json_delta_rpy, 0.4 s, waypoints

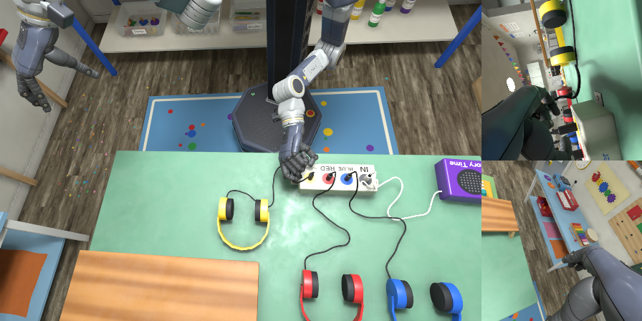R 654 -194 367, 0 0 -100, 91 -41 0, 96, tips 15 -12 123, 21 106 124, 4 106 125, -13 107 122, -28 104 102. L 508 312 70, 28 83 -48, -96 27 -9, 22, tips 17 -21 106, 17 -72 107, 6 -43 74, -10 -40 65, -21 -39 59. Base. Camera 786 325 765, -31 -27 -91, -45 89 -11

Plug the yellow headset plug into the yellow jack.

{"right": {"position": {"x": 0.0, "y": -0.2, "z": 0.0}}, "left": {"position": {"x": -46.4, "y": -50.6, "z": 15.5}, "thumb": {"thumb_x": -0.1, "thumb_y": 0.2, "thumb_z": 0.0}, "index": {"index_x": 0.0, "index_y": -0.1, "index_z": 0.0}, "middle": {"middle_x": 0.5, "middle_y": 0.3, "middle_z": -0.5}, "ring": {"ring_x": 0.0, "ring_y": 0.5, "ring_z": 0.3}, "little": {"little_x": 0.6, "little_y": -0.3, "little_z": -0.2}}}
